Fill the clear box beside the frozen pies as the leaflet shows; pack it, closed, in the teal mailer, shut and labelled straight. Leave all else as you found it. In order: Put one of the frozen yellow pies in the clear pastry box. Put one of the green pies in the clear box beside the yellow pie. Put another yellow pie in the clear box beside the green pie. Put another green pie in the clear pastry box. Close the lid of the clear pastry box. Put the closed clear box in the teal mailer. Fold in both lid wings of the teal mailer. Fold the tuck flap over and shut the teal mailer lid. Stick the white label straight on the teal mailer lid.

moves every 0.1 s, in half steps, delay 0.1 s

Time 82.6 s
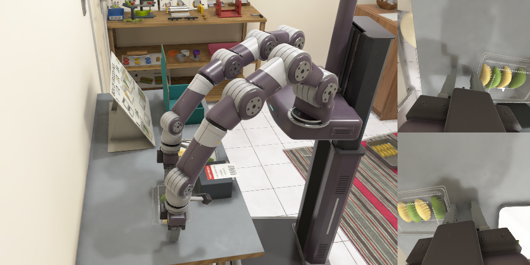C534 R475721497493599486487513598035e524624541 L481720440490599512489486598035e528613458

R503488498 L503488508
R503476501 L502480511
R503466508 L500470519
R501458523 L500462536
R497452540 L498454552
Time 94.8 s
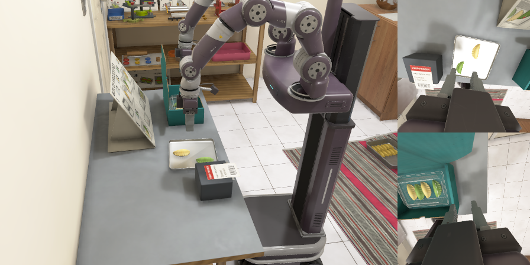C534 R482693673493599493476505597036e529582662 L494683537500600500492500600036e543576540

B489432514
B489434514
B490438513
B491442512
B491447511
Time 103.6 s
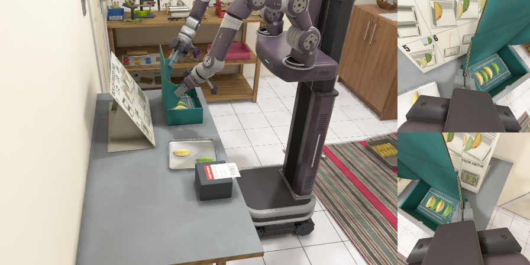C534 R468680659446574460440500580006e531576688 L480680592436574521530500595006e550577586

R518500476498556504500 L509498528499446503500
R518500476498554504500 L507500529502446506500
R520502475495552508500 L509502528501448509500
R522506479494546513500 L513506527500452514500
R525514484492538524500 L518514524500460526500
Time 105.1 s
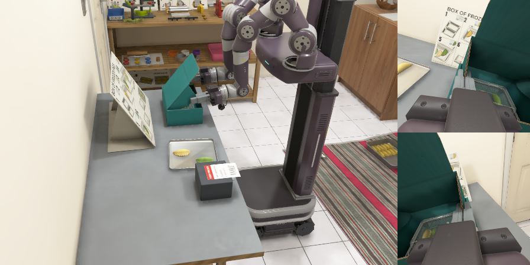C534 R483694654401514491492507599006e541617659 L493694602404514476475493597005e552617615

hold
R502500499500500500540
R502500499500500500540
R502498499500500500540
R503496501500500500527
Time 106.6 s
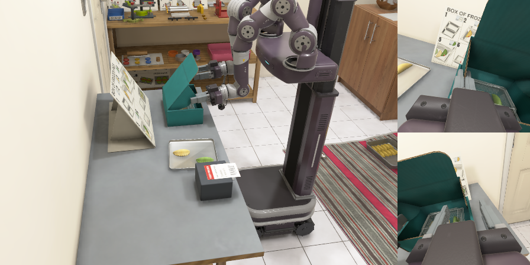C534 R496683657402516484484500599072e546606661 L493694602404514476475493597005e552617615

R496388486537462495500
R491388475545452492500
R492396465551446493500
R491412453555442493500
R489428443557440492500
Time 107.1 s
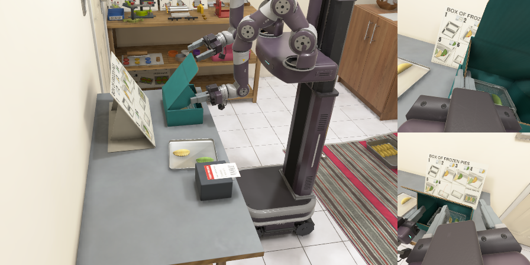C534 R493655647422540452438462569072e554568680 L493694602404514476475493597005e552617615

R487446432556440490500 L502498499
R484466424556442490500
R479484416554444491500
R478498414549448492500
R478508422542460494500
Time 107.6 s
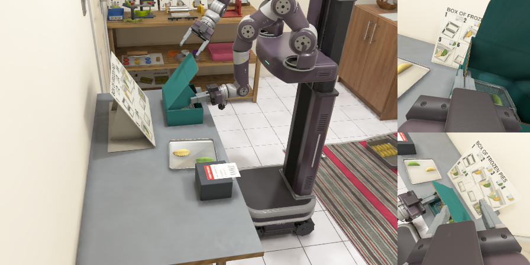C534 R489649627452569446414450512072e556556678 L493694602404514476475493597005e552617615

R479516428533468495500
R489522436522476497500
R501526450513486498500
R515524469507492496500
R530528490502496492500
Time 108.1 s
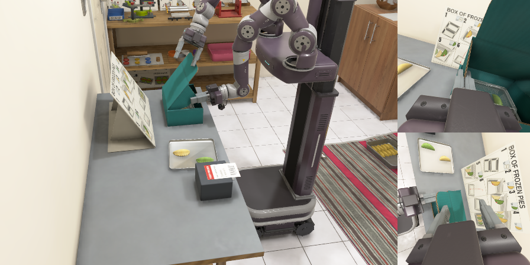C534 R487656612465581453412454486072e547559667 L493694602404514476475493597005e552617615

R534532504501500487500
R532540505502500482500
R528546503504500476500
R521552503505500475500
R514552503505500475500
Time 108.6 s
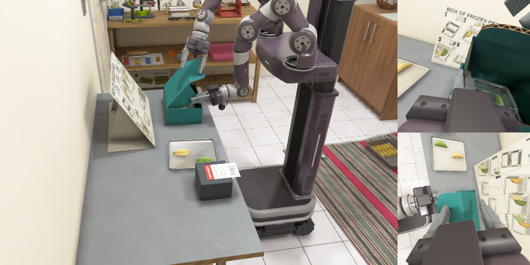C534 R494667613480587455406470485071e543563664 L493694602404514477476493597006e552618615

R509552503504500473500
R507550503504500476500
R501544502504500483500
R497526502502500492500
R498504501
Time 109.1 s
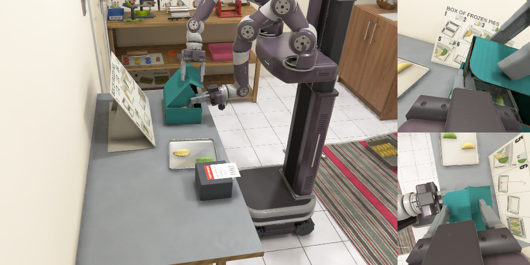C534 R494677613496590457402488484072e535572661 L492694602404514477476493597006e552617615

R503490501
R506486501500500500500
R504488502
hold
hold
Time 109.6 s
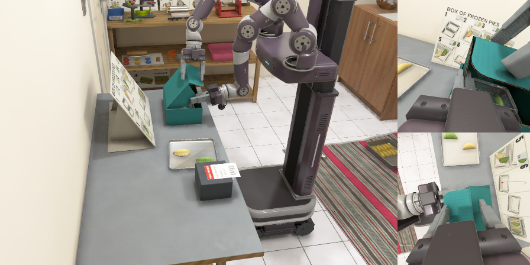C534 R494675613497591458402489484072e536571662 L493694602404514476475493597006e552617615

hold
R503500501 L503498501501500502514
hold
hold
hold
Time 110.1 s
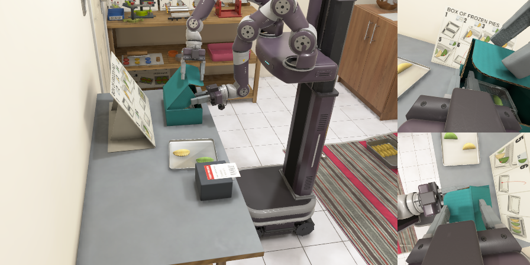C534 R495675613497591458402489484072e536571662 L493694602404514476475493597020e552617615

L509498503
L522496507
L538494511
L553490516e509494528
Re496498498 L555490514e508494531
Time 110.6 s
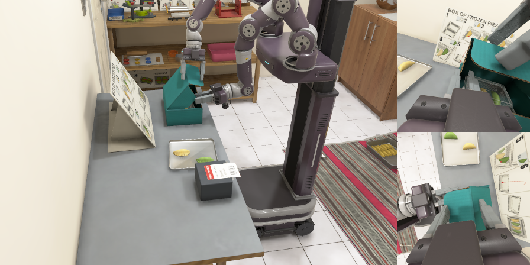C534 R495675613497591458402489484072e536570662 L500693604404514476475493597019e554616619

L544494512e509498525
L526496507e505502518
Re498500501 L511496502e499500510
hold
L503500501
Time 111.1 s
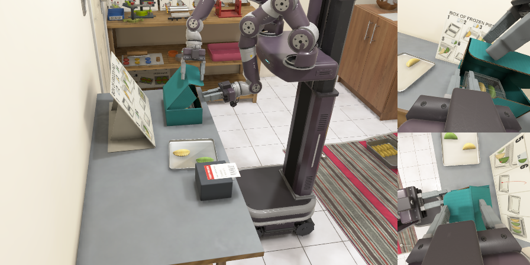C534 R495675613497590458402489484072e535570661 L506692605404514476475493597019e555616623

hold
L498500494501508497500
L494504480502522492500
L493508464503534486500
L493510452505544482500
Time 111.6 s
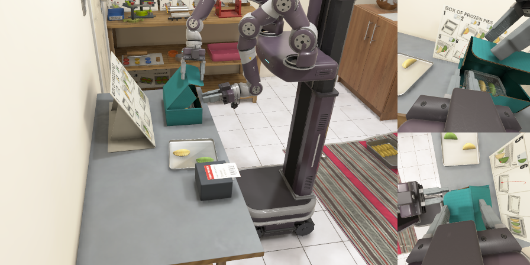C534 R495675613497590457402489484072e535570661 L505693601402520490488493599019e551614609

L493510449507550481500
L492508451508552483500
L485508455505546485500
L469508470501528490500
L451508487498512494500
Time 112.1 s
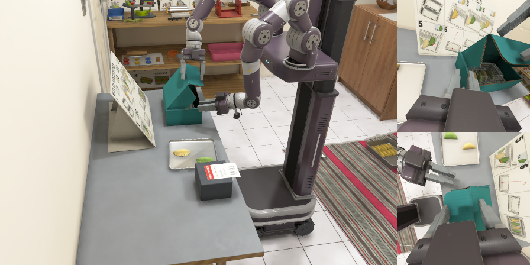C534 R495675613497591458402489484072e535570662 L498696590410533529526486596019e553609574

L448506501
L456506510
L473506517500500500500
L487508520
L495512515
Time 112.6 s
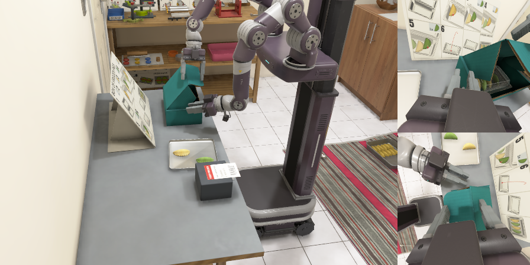C534 R495675613497591458402489484072e535570661 L490699593411533530527486595019e549611578

L498514508
L501514504
L501510502
hold
L503508501
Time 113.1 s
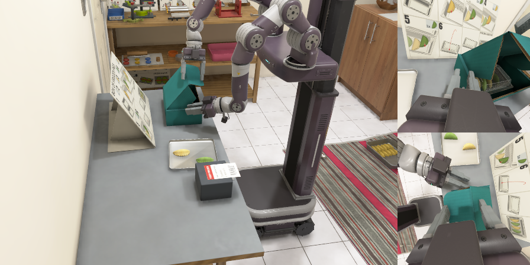C534 R495675613497590458402489484072e535570661 L489701594410532530527486595020e548614578

hold
hold
R493504500501500497500 L501508502
R487510499501502497500
R482520498501504504500 L501508502
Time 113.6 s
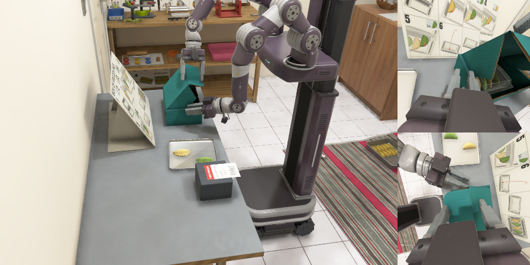C534 R494676613498591458402491485072e534572661 L489701593410532530527486595020e548614578

R479528497499502513500
R482534495496500517500
R486536497498502518500
R492536498499502517500
R497534499498500516500 L502508503
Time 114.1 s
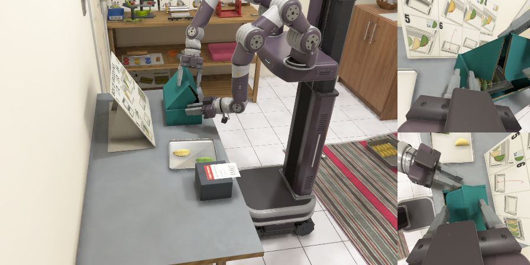C534 R490685612486589457403478486072e532577658 L489702593410532530527486595020e548614578

R500530500496500517500
R504530502498500516500
R506532501498500516500
R507532503499500513500e506528494
R507526503498500508500e501520494
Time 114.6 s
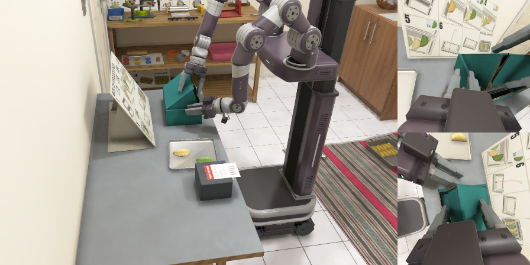C534 R491694612473585455408463487073e533583657 L489702593410532530527486595019e548615578

R507522503
R504512502500500500500
R501506502 L501508502
hold
hold
R502506499502500492500
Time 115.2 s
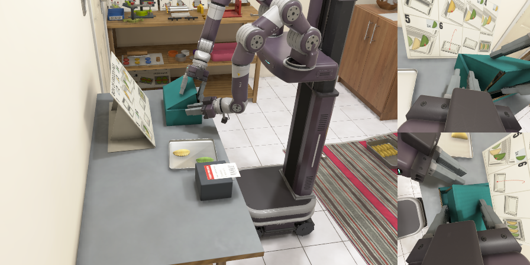C534 R492695612471584455409462487073e533584656 L489702593410532530527486595020e548614578

R503510501502500484500
R508510502503500479500
R513508501504500476500 L501506502
R517506501503500472500 L503498501
R520508501503500467500 L506488498
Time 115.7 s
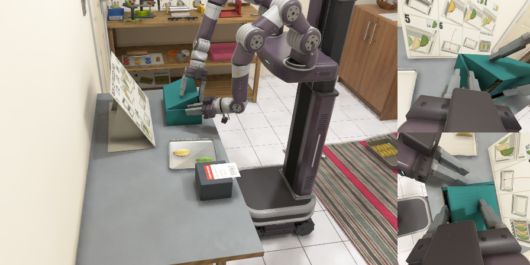C534 R493696613484589457404476486073e529584656 L489702593410532530527486595020e548614578

R519516504504500466500 L516474495
R519524507504500466500 L525462491
R516524506504500473500 L525464491
R510516505 L513480494
R505506504501500494500
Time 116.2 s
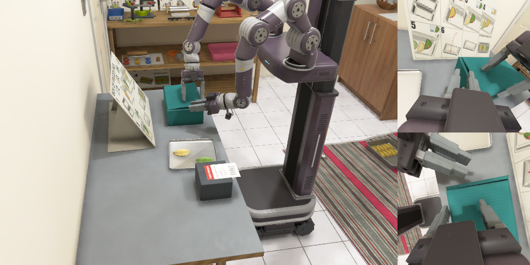C534 R497701613507591460401502486072e525590656 L494695591411534530526486595019e551606576

hold
hold
R501498502500500500500
hold
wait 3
R505502504501500497500 L506492501
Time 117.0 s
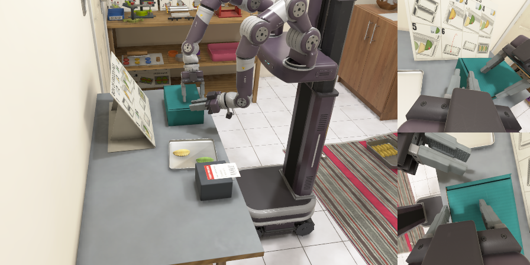C534 R496701613508591460401502486072e525590656 L494695591411533530527486595019e551606576

R508508505501500494500 L509488499
R509508503501500494500 L507490500499502498500
R508504505501500494500 L506492501
R507494503
R505484504
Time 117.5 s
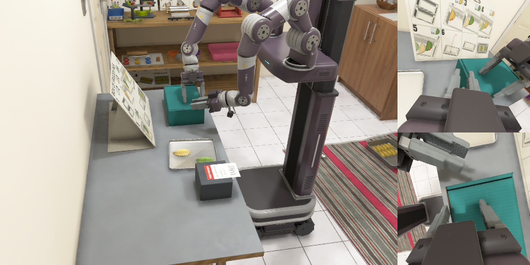C534 R497702613511591460401506486072e524591656 L495693590411534530527486595019e552604575

R502474503
R501468502
R503470501
R503476501
hold
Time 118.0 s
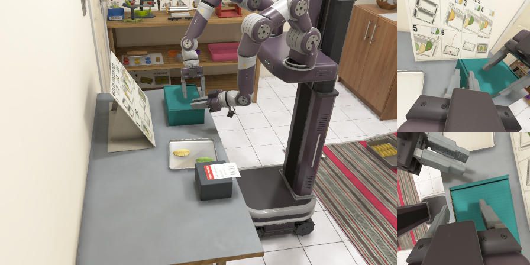C534 R498695613511591460401506486072e526586657 L495693591411534530527486595019e552604575

R501496502
hold
hold
R502498503
hold
L502498503
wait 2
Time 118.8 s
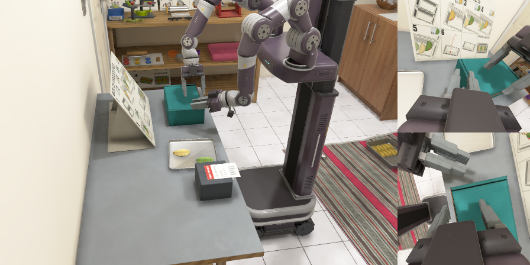C534 R498694613512591460401507486072e526585658 L495693591411534530527486595019e552604575

hold
R501498502500500500460 L508498487503498501509
R501498502500500500460 L520496468506498498500
R503498501500500500460 L534494442515494497500
R503498501500500500467 L546494420526490495500
L553494406538486492500
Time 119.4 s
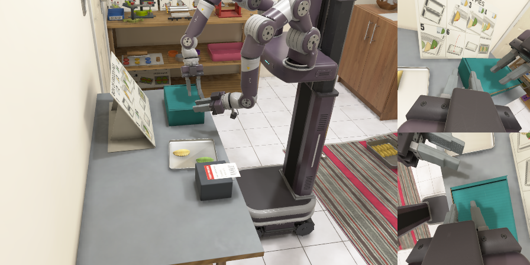C534 R498694613512591460401507486011e526585658 L500692581411533530524478595028e558604564

L555492397547482491500
L557492396550482489500
L559492397550480489500
L557492396551480491500
L557492396553480489500
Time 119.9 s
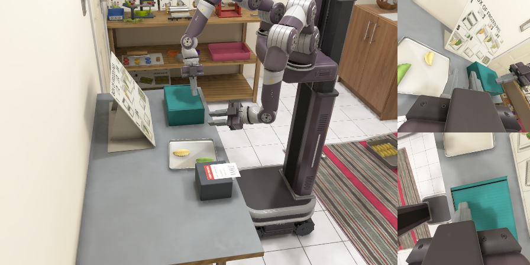C534 R498694613512591461401507486000e526585658 L516690550408528528503434575028e575606543

L557494396552480488500
L557492394550480489500
L557492396551480491500
L557492396553480489500
L557492396552480488500
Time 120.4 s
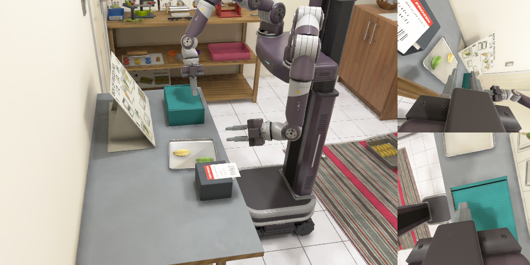C534 R498694613512591461401507486000e526585658 L529689524406525525486409538028e591610531

L557492396548480490500
L553492401542482492500
L549492411532486494500
L536492434518490495500
L523494459508494497500
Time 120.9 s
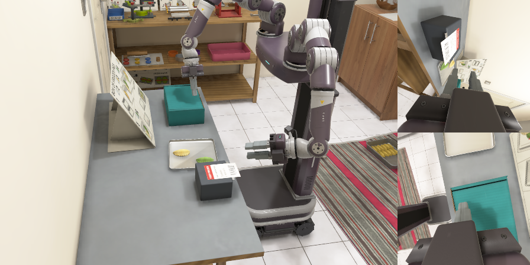C534 R498694613512591461401507486000e526586658 L544687496405525521474403498028e601617525

L511496481
hold
L500496500500500500500
hold
hold
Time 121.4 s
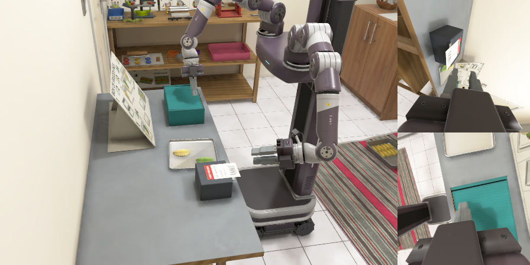C534 R498694613512591461401507486000e526586658 L545687493405525520474403496028e602618524

hold
hold
R502498503
R501498504
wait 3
L498508504
